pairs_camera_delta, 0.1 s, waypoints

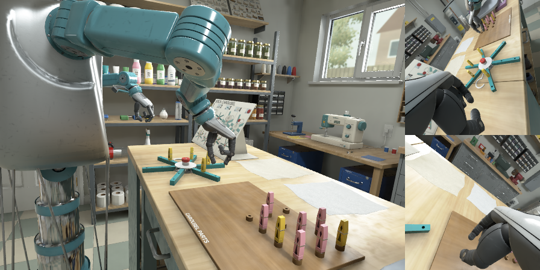R 54 79 743, -8 98 19, 99 6 10, 13, tips 15 28 124, 15 67 126, 6 44 74. L -270 -57 1101, -5 98 18, -93 -12 35, 6, tips 17 -31 107, 18 -62 108, 6 -44 74. Base. Camera 316, 5 -98 -19

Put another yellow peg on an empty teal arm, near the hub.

R: position x=+11 y=+7 z=-36 rotation rx=-0.1 ry=+1.2 rz=+0.3 grip=+1 thumb thumb_x=+0 thumb_y=+0 thumb_z=+0 index index_x=+0 index_y=+0 index_z=+0 middle middle_x=+0 middle_y=+0 middle_z=+0 | L: position x=+0 y=+0 z=+0 rotation rx=+0.1 ry=+0.0 rz=+0.0 grip=+1 thumb thumb_x=+0 thumb_y=+0 thumb_z=-1 index index_x=+0 index_y=+0 index_z=+0 middle middle_x=+0 middle_y=+0 middle_z=+0 | base forward=+0 left=+0 turn_left=+0.0
